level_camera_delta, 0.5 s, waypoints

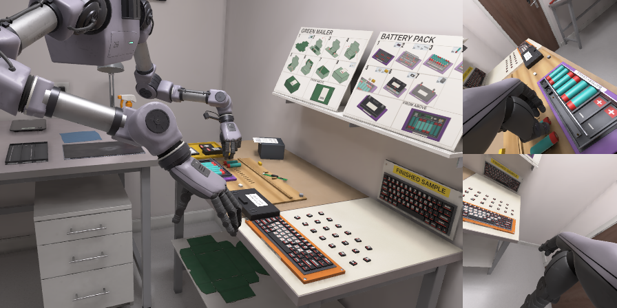R -29 378 696, 0 100 0, 100 0 -10, 96, tips 15 -12 123, 26 105 124, 5 106 125, -16 106 122, -40 102 103. L 9 528 1559, -2 100 7, -38 -7 92, 19, tips 15 -30 125, 22 -64 126, 5 -64 126, -11 -40 66, -27 -37 59. Base. Camera 593, 2 32 95, 100 -6 0

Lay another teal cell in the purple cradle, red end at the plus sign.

R500500500500500500500t500500500 L546526510508501505501t500500500i500500500m500501500r500500499l500500499 B501500500
